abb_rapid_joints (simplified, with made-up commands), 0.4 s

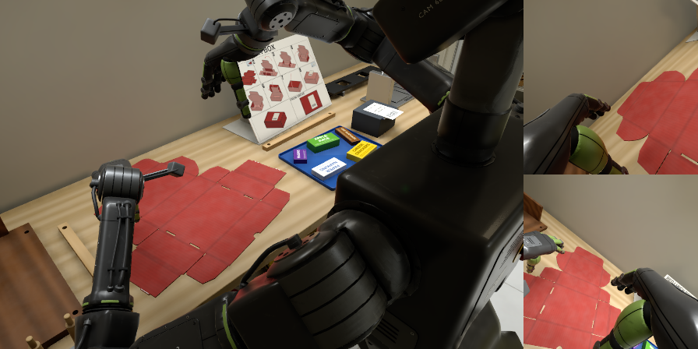R joints 106 12 -69 100 69 -108 80, 450 25 1168, 4 0 -100, 100 2 4, 96, tips 15 -12 123, 21 106 124, 4 106 125, -13 107 122, -28 104 102. L joints 40 40 -31 106 35 -62 24, 595 206 959, 36 -10 -93, -90 24 -37, 96, tips 15 12 123, 21 -106 124, 4 -106 125, -13 -107 122, -28 -104 102. Torso joints 402. Base. Camera -106 433 1482, 61 -54 -58, -68 -73 -3
T_ROB_R: MoveAbsJ [105.7,12.2,-69.1,100.2,69.3,-107.7,79.8], v10, fine, tool0;
T_ROB_R: g_MoveTo 96.0;
T_ROB_R: Set_thumb [15.0,-12.1,123.1];
T_ROB_R: Set_index [21.1,105.6,124.2];
T_ROB_R: Set_middle [4.0,106.3,125.3];
T_ROB_R: Set_ring [-12.5,106.7,121.6];
T_ROB_R: Set_little [-28.1,104.4,102.2];
T_ROB_L: MoveAbsJ [40.2,40.1,-31.1,105.9,34.9,-61.8,23.9], v10, fine, tool0;
T_ROB_L: g_MoveTo 96.0;
T_ROB_L: Set_thumb [15.0,12.0,123.1];
T_ROB_L: Set_index [21.1,-105.7,124.2];
T_ROB_L: Set_middle [4.0,-106.2,125.3];
T_ROB_L: Set_ring [-12.5,-106.9,121.6];
T_ROB_L: Set_little [-28.2,-104.4,102.2];
Set_torso [402.0];
Set_base [0.0,0.0,0.0];

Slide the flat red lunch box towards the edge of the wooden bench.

T_ROB_R: MoveAbsJ [98.2,22.4,-74.5,103.0,58.2,-94.4,72.1], v300, fine, tool0;
T_ROB_R: Set_thumb [14.9,-12.0,123.1];
T_ROB_L: MoveAbsJ [41.0,39.2,-31.7,101.0,35.6,-58.7,21.0], v60, fine, tool0;
Set_base [-0.1,-0.1,0.0];
